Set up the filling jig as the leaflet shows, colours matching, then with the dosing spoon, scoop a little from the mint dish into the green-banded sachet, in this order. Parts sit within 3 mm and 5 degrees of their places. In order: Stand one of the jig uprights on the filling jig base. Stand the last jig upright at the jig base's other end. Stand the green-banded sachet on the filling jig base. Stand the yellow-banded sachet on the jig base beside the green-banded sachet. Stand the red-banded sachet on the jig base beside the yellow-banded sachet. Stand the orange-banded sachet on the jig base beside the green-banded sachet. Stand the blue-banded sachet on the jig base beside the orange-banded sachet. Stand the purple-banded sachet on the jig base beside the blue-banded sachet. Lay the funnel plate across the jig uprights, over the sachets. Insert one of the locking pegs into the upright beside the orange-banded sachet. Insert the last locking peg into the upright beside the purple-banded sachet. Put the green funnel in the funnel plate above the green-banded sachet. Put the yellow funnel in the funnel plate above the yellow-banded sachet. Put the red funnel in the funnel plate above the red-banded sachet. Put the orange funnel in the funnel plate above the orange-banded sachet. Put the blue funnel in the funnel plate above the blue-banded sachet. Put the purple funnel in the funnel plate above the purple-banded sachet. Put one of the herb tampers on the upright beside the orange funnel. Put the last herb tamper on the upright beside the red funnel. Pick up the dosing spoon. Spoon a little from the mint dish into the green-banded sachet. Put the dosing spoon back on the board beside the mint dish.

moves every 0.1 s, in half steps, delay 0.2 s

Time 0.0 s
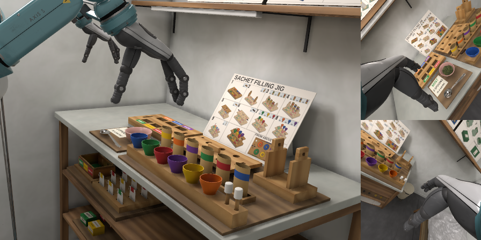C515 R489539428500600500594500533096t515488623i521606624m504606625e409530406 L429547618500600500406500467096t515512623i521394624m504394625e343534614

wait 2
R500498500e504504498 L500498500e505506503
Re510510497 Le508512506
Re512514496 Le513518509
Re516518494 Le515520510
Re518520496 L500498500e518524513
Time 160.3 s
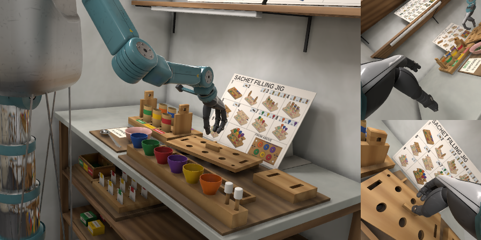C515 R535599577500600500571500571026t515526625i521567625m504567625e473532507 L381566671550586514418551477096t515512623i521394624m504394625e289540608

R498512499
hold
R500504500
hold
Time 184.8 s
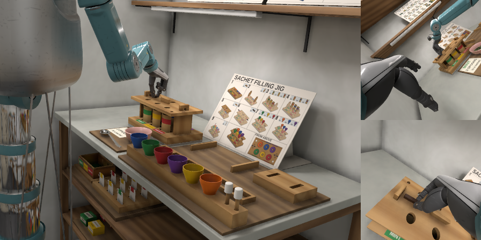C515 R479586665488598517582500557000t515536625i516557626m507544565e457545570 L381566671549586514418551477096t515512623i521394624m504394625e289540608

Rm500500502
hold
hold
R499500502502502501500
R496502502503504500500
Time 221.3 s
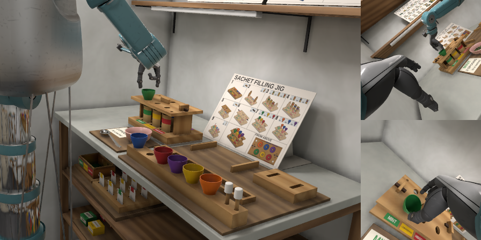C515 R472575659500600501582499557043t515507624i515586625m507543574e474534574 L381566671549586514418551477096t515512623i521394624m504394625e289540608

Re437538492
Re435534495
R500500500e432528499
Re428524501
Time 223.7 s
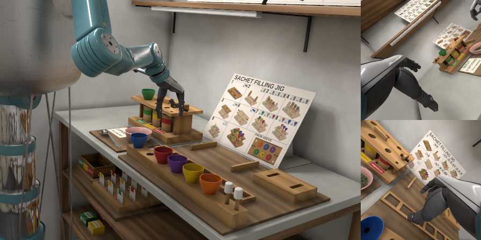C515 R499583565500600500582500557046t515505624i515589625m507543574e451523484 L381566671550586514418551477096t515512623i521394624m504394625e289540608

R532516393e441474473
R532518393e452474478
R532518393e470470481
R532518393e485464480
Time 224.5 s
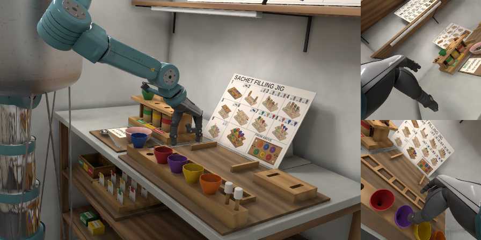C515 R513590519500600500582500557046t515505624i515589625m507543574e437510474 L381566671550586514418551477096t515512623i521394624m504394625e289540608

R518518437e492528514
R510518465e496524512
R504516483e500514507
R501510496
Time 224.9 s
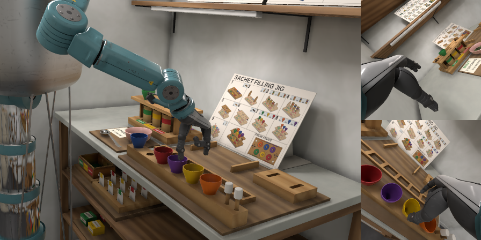C515 R517593505500600501582500557046t515505624i515589625m507543574e436514476 L381566671549586514418551477096t515512623i521394624m504394625e289540608

R501506498
hold
hold
R499502502
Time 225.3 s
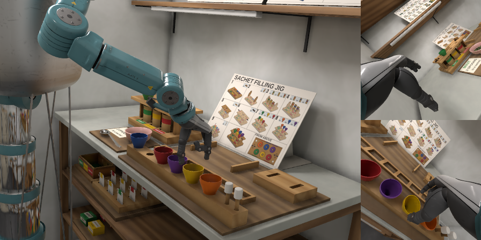C515 R517595504500600500582500557046t515505624i515589625m507543574e436515477 L381566671549586514418551477096t515512623i521394624m504394625e289540608

R499514502
R500526500
R500532500
R500530500
R500520500
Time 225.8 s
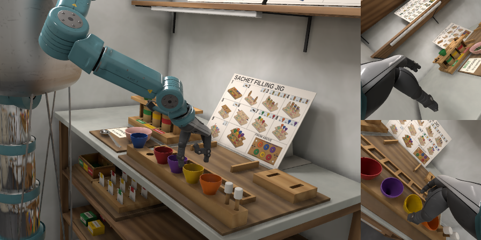C515 R517599504500600500582500557046t515505624i515589625m507543574e437518478 L381566671549586514418551477096t515512623i521394624m504394625e289540608

hold
hold
Rt500502500i500497500
Rt500508500i500492500
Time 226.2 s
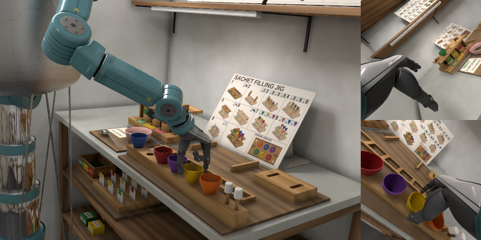C515 R517602504500600500582500557046t515505624i515589625m507543574e437519479 L381566671549586514418551477096t515512623i521394624m504394625e289540608

Rt500501500i500499500
Rt500510500i500491500m500500499
Rt500501500i500498500m499500500
Rt500503500i500495500
Rt500503500i500494500
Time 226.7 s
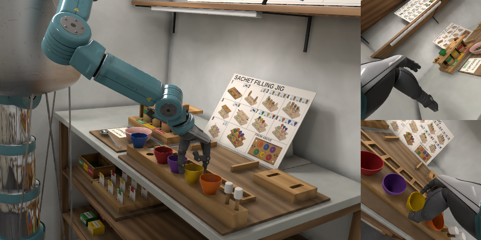C515 R517602504500600500582500557035t515512625i515581626m507543574e437519479 L381566671549586514418551477096t515512623i521394624m504394625e289540608

Rt501518498i502480497m500500498
Rt502532493i503469492m501500497
Rt503536491i504467490m501500497
Rt503535491i504468491m500500497
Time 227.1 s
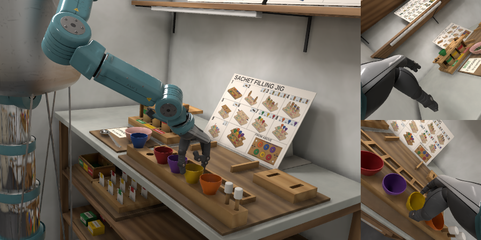C515 R517602504500600500582500557033t515513625i515578625m506543573e437519479 L381566671549586514418551477096t515512623i521394624m504394625e289540608

Rt502529494i503472493m500500497
Rt501523496i501478495m500500497
Rt501517497i501483497m500500497
Rt501513498i502488498m500500497
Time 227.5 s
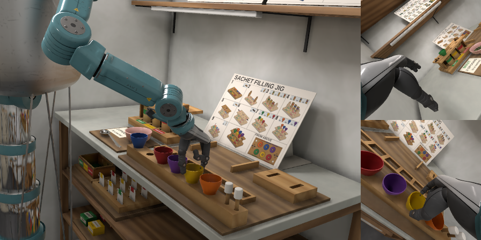C515 R517602504500600500582500557032t515514625i515578625m506543569e437519479 L381566671549586514418551477096t515512623i521394624m504394625e289540608

R500496500t500508499i501492499m500500497
R500480500t500507499i501493499m500500497
R500458500t500511499i501489499m500501498
R499430504t501516498i502484498e483472483
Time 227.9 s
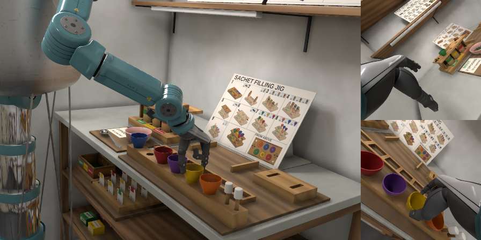C515 R517601504500600500582500557033t515513624i515579625m506543565e437518479 L381566671549586514418551477096t515512623i521394624m504394625e289540608

R500410514t501521497i502479497m500501499e471488492
R501408537i502479496e470514508
R502418563t501520497i501481496e478538524
R501438584t501518498i501483497e496546529
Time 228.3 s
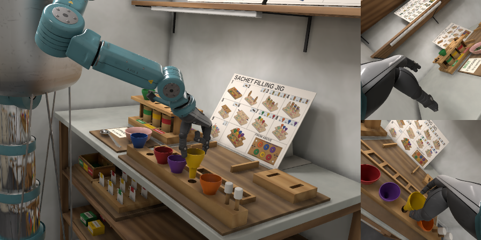C515 R517586506500600500582500557033t515514624i515578626m506545564e431516477 L381566671549586514418551476096t515512623i521394624m504394625e289540608

R502456597t501516498i501484498e516538526
R503470606t501515498i502486498m500500499e530536526
R503480610t501514498i502487498e540534526
R503488613t501513498i502488498e549530528
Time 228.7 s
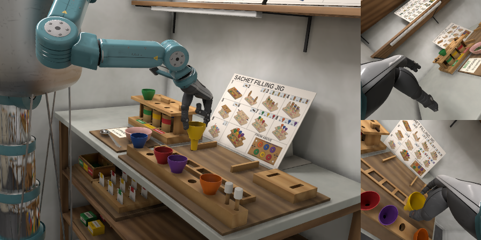C515 R517573525500600500582500557033t515513624i514578625m506545563e433525483 L381566671549586514418551477096t515512623i521394624m504394625e289540608

R503494613t501513499
R500496610t501515498i501486498
R497494611t501518498i501483497
R492494612t501519497i501482497
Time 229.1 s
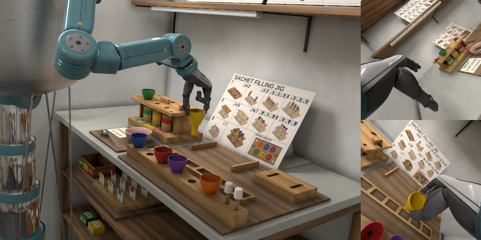C515 R518571549500600500582500557033t515513624i515578625m506545562e444532491 L381566671549586514417551477096t515512623i521394624m504394625e289540608

R486494610
R478494610
R472494608t501517498i502483498
R466494606
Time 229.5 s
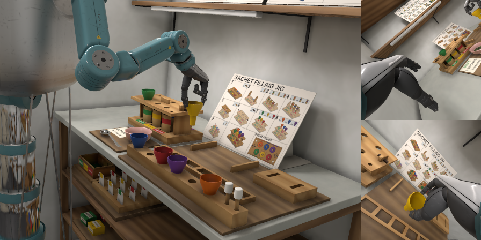C515 R516570572500600500582500557033t515514624i514578625m506545562e454541505 L381566671549586514417551476096t515512623i521394624m504394625e289540608

R463494604t501515498i502485498
R457494602i502486498
R453494601t501513499i502487498
R449496599t501512499i501488498
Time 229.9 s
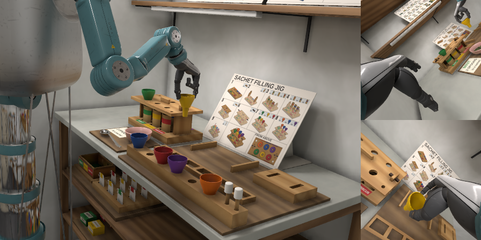C515 R508569595500600500582500557033t515514624i515578626m506545562e459547522 L381566671549586514417551476096t515512623i521394624m504394625e289540608

R446496597
R446496597t501515498i501487498
R448494598t501517498i501485498
R446494597i501484498
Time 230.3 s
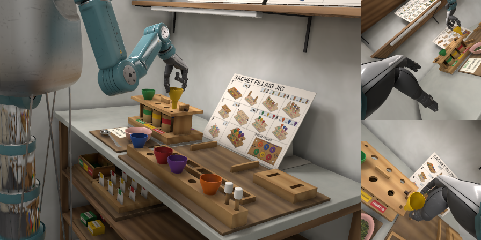C515 R497568616500600500582500557033t515513624i515578625m506545562e458550541 L381566671549586514417551476096t515512623i521394624m504394625e289540608

R447494595t501517498
R455500581t501516498e491492567
R467504560t501515498i502485497e509488543
R481510533t501513499i502487498e512492521
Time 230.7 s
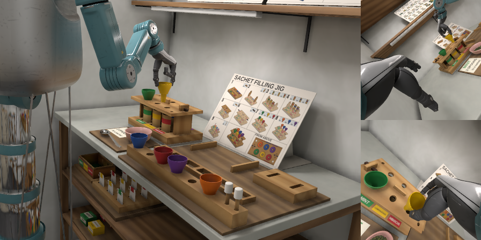C515 R486567637500600500582500557033t515513624i515578626m506545562e455549559 L381566671549586514417551476096t515512623i521394624m504394625e289540608

R491512516i502488498
R497510505i501487498
R499504502t501516498i501485498
R500504500t501518497i501484497
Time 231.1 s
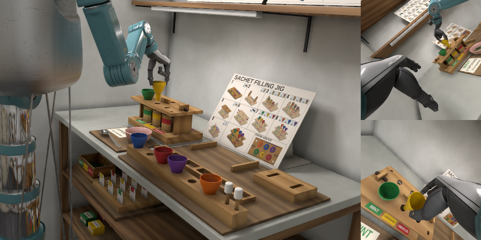C515 R483569643500600500582500557033t515513625i515578625m506545562e456548562 L381566671549586514418551476096t515512623i521394624m504394625e289540608

hold
Rt501517498
Rt501516498i502484498
R500502500
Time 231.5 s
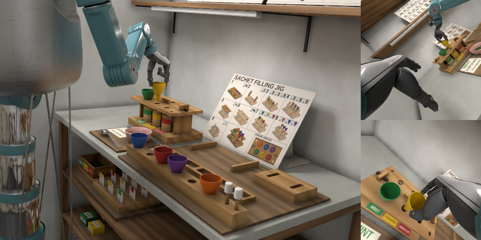C515 R482569643500600500582500557033t515514624i515578625m506545562e456548562 L381566671549586514418551477096t515512623i521394624m504394625e289540608

R500516500
R500530500
R500540500t500515498i501485498
R500540500t500514498
R500532500i501486498
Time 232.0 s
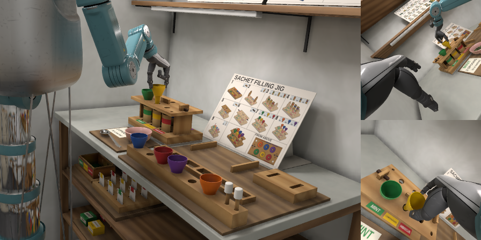C515 R482574643500600500582500557033t515514624i515578626m506545562e455549560 L381566671549586514418551477096t515512623i521394624m504394625e289540608

R500520500
R500510500
R500504500
hold
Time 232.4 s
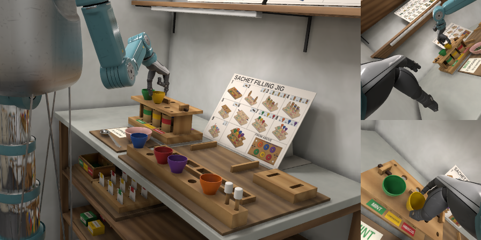C515 R483580643500600500582500557033t515514624i515578625m506545562e454550559 L381566671549586514418551476096t515512623i521394624m504394625e289540608

hold
R500500500t501510499i501489499
Rt500504500i500496500
Rt500499500i500501500
Rt500499500i500501500
Rt500498500i500502500
Rt500498500i500502500
Rt500495500i500506500m500500502
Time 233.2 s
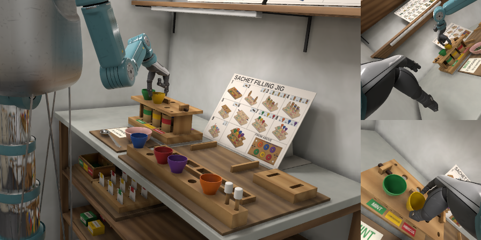C515 R483580643500600500582500557036t515512624i515580626m506545562e454550559 L381566671549586514418551477096t515512623i521394624m504394625e289540608

Rm500499506
Rt500497500m500499508
Rm500499507
Rm500500506
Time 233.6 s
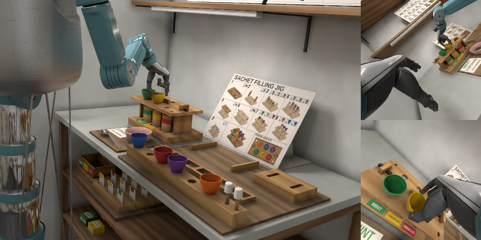C515 R483580643500600500582500557042t515507624i515586626m506544566e454550559 L381566671549586514418551477096t515512623i521394624m504394625e289540608

hold
hold
R500480500m500500501
R500462493t500498500i500502500
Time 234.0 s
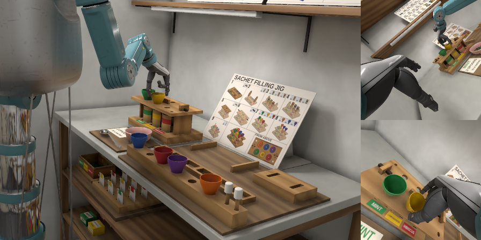C515 R483580643500600500582500557043t515507624i515586626m506543573e454550559 L381566671549586514418551477096t515512623i521394624m504394625e289540608

R504458463
R508468430
R512488408
R513510396e507502397
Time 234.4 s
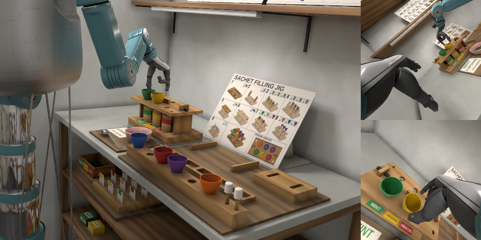C515 R483573638500600500582500557045t515505624i514588626m506543574e456550553 L381566672550586514418551476096t515512623i521394624m504394625e289540608

R512520393e502496386
R512522393e496490384
R512524393
R512524393
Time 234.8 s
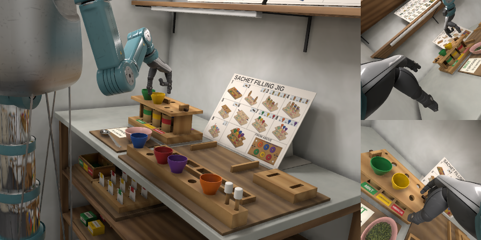C515 R486575616500600500582500557046t515505624i514588626m506543574e456550530 L381566671550586514418551477096t515512623i521394624m504394625e289540608

R514522394 L500500500
R514522394
R512524393
R511524395
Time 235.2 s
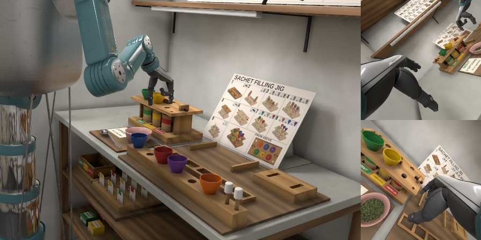C515 R488579594500600500582500557046t515505624i514588626m506543574e451542506 L381566671550586514418551477096t515512623i521394624m504394625e289540608

R511524395e469430409
R512524393
R512524393
R512524393e456432444
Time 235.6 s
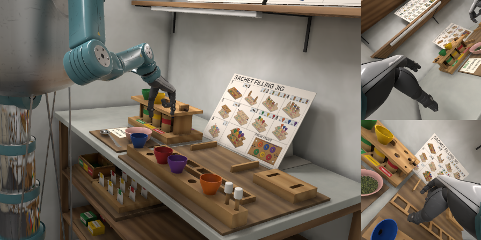C515 R491584571500600500582500557046t515505624i514588626m506543574e444527486 L381566671550586514418552477096t515512623i521394624m504394625e289540608

R512522393e455438456
R513522396e463440462
R510524417e469462478
R507524439e467488494
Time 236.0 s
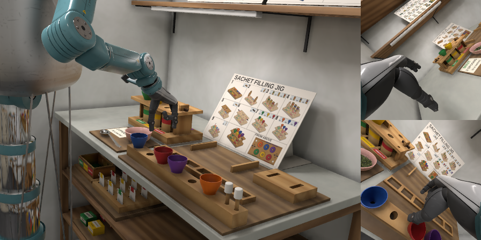C515 R493589548500600500582500557046t515505624i514588626m506543574e436513476 L381567671550586514418551477096t515512623i521394624m504394625e289540608

R504520463e477502501
R502514484
R501510496
R500506500
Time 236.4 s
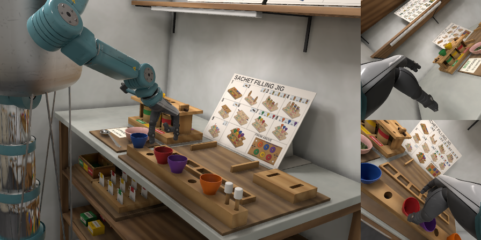C515 R495594536500600500582500557046t515505624i514588626m506543574e432512475 L381567671550586514418551476096t515512623i521394624m504394625e289540608

R500504500
hold
hold
hold
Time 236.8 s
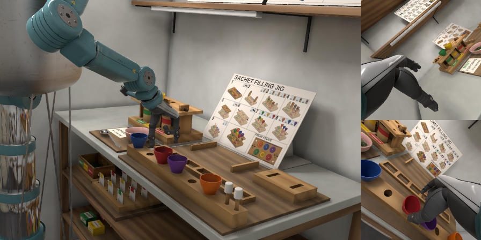C515 R495595536500600500582500557046t515505624i514588626m506543574e432512475 L381566671549586514418551477096t515512623i521394624m504394625e289540608

R500512500
R500526500
R500532500
R498530499
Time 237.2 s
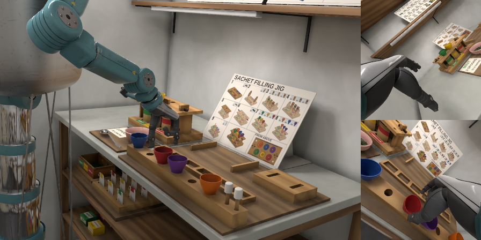C515 R495598536500600500582500557046t515505624i514588626m506543574e432514476 L381566671549586514418551477096t515512623i521394624m504394625e289540608

R498520499
hold
hold
Rt500502500i500499500
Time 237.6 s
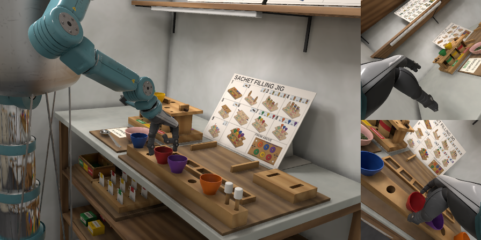C515 R495602536500600500582500557046t515505624i514588626m506543574e432516478 L381566671549586514418551477096t515512623i521394624m504394625e289540608

Rt500508500i500493500
Rt500511500i500490500
Rt501503500i501498500
Rt501514499i502487499m500500498
Rt502527495i503474495m500500497
Rt503536490i504465490m500500497
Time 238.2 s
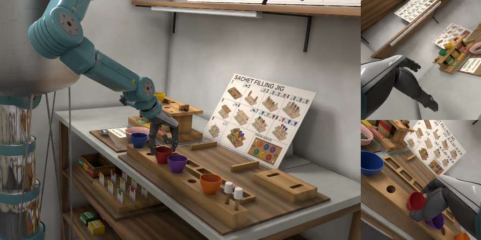C515 R495602536500600500582500557035t515512625i515582626m506543574e432516478 L381566671549586514418551477096t515512623i521394624m504394625e289540608

Rt503534491m500500497
Ri503467491m500500497
Rt502528493i501471493m500500497
Rt502523495i501477495m500500497
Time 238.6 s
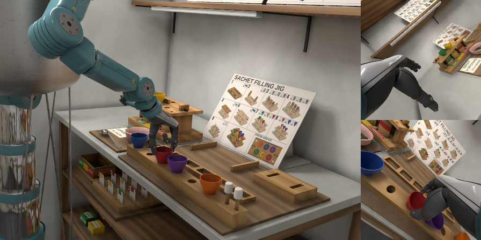C515 R495602536500600500582500557030t515516624i517579626m506544570e432516478 L381566671549586514418551477096t515512623i521394624m504394625e289540608

R500496500t502515498i501484498m500500497
R500480500t501511499i501489499m500500497
R502458501t501508499i501492499m500500497
R504430508t500507499i500494499m500501498e492474487
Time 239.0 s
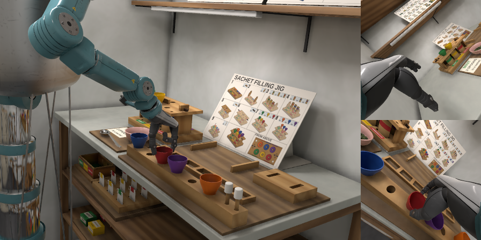C515 R495601536500600500582500557032t516515625i515579626m506544566e432515477 L381566671549586514418551477096t515512623i521394624m504394625e289540608

R510412517t500509499i500492499e483486493
R523414541t500514498i501487498e505508503
R535428564t501521497i502479497e544526514
R549448584t502523496i503477496e564556534
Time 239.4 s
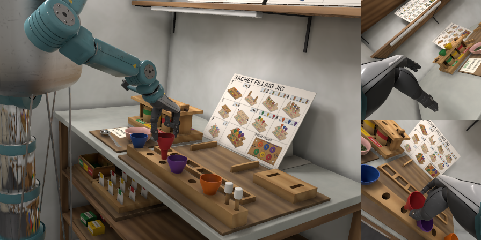C515 R496586539500600500582500557033t515515624i514580625m506544564e431513476 L381567671550586514418551476096t515512623i521394624m504394625e289540608

R554464590m500500499e569576554
R549474596t501521496i502479496
R544478600t501520497i502481497
R532480604t501519497i502482497
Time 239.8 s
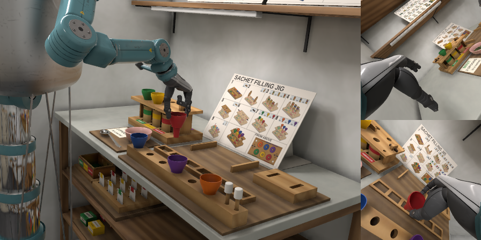C515 R506575556500600500582500557032t516515624i515579625m506545563e446526485 L381567671549586514418551476096t515512623i521394624m504394625e289540608

R520478607t501518497
R503478610i502483497m500501500
R488478610t501517497
R475480607
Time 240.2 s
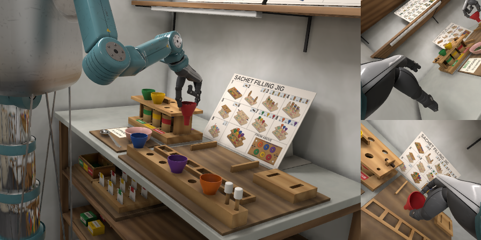C515 R512571579500600500582500557032t515515624i515579625m506545563e462536502 L381566671549586514417551476096t515512623i521394624m504394625e289540608

R466480603
R458480600t501519497i501482497
R452482598
R449484599
